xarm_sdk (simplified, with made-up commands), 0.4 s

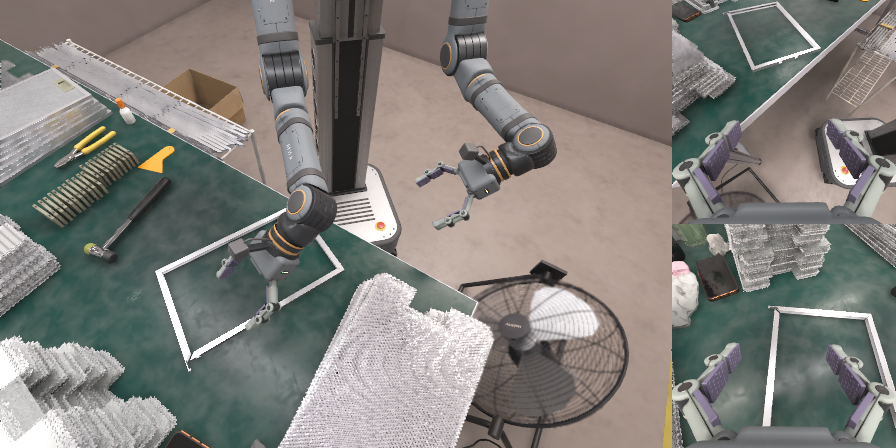R 619 -370 841, 31 -70 -65, -92 -40 0, 106. L 483 42 852, -3 -79 -61, -100 3 0, 106. Camera 879 -245 1436, -54 13 -83, 20 98 1
right.set_servo_cartesian([618.6, -370.2, 841.4, -179.6, -49.7, -66.9])
right.set_gripper_position(850)
left.set_servo_cartesian([483.3, 42.5, 852.3, -179.8, -52.1, -92.1])
left.set_gripper_position(848)

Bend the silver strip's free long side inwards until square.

right.set_servo_cartesian([576.9, -337.9, 883.5, -179.9, -50.2, -65.2])
left.set_servo_cartesian([483.1, 42.5, 852.4, -179.7, -52.0, -92.2])
